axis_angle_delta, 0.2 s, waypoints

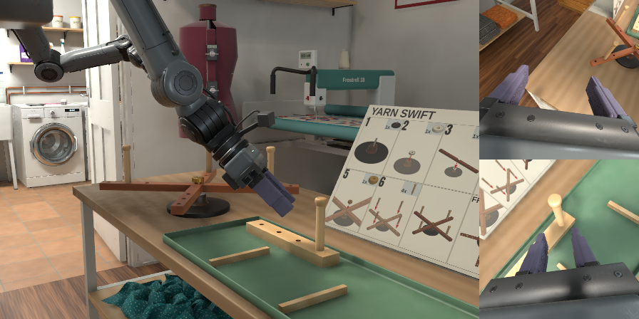R 319 -760 106, 52 -48 -71, -68 -74 0, 40. L 538 83 286, 40 -72 -56, -90 -43 -9, 94. Base. Camera -208 -1422 331, 54 83 -17, 84 -55 0

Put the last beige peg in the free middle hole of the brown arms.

right position: 2.5 -2.4 -1.8; rotation: -0.25 0.09 -0.97 2.0
left position: 0.0 0.0 0.0
base: 0.0 0.0 0.0
